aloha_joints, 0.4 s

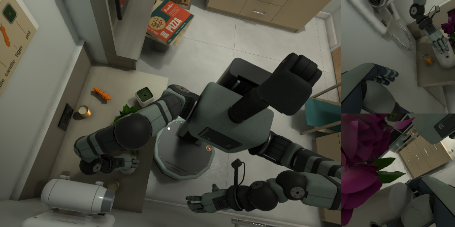R joints 135 7 -40 108 -63 -54 -118, 349 -296 153, -1 0 -100, -54 84 1, 67, tips 13 0 104, 17 80 105, 3 79 105, -11 79 102. L joints 157 33 70 129 39 -23 -11, 339 -1 357, -11 -13 -98, -77 64 0, 81, tips 13 10 103, 18 -89 104, 3 -89 105, -11 -90 102. Torso joints 681. Base. Camera 391 -196 1007, -37 -2 -93, -42 90 14
[2.741, 0.572, 1.224, 2.247, 0.676, -0.395, -0.187, 1.00, 0.013, 0.010, 0.103, 0.018, -0.089, 0.104, 0.003, -0.089, 0.105, -0.011, -0.090, 0.102, 2.353, 0.129, -0.689, 1.887, -1.101, -0.945, -2.061, 0.84, 0.013, 0.000, 0.104, 0.017, 0.080, 0.105, 0.003, 0.079, 0.105, -0.011, 0.079, 0.102, 0.681, 0.000, 0.000, 0.000]

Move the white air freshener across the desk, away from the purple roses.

[2.741, 0.573, 1.224, 2.247, 0.677, -0.395, -0.187, 1.00, 0.013, 0.010, 0.103, 0.018, -0.089, 0.104, 0.003, -0.089, 0.105, -0.011, -0.090, 0.102, 2.357, 0.127, -0.688, 1.888, -1.101, -0.945, -2.058, 0.66, 0.013, 0.013, 0.105, 0.017, 0.072, 0.106, 0.003, 0.074, 0.105, -0.011, 0.071, 0.102, 0.681, 0.000, 0.000, 0.000]
